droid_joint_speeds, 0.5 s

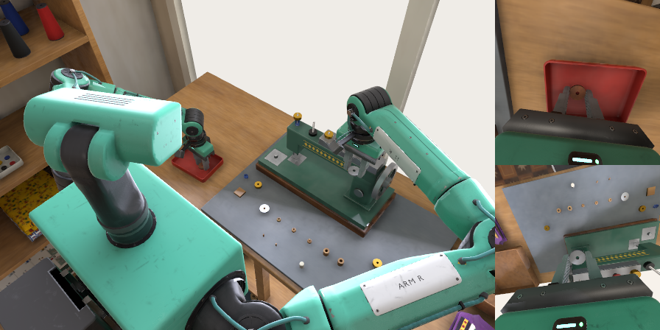R joints 98 34 -92 100 -83 92 -113, 579 -122 299, 0 0 -100, -1 100 0, 31. L joints 78 69 -111 109 74 -62 45, 474 403 16, 0 0 -100, -1 100 0, 31. Torso joints 736. Base. Camera -33 -382 1068, 44 47 -76, 68 -73 -6

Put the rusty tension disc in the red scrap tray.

[0.00, 0.00, 0.00, 0.00, 0.00, 0.00, 0.00, 1.00, 0.00, -0.01, 0.00, -0.01, 0.00, -0.01, 0.01, 0.60, 0.000, 0.000, 0.000, 0.000]
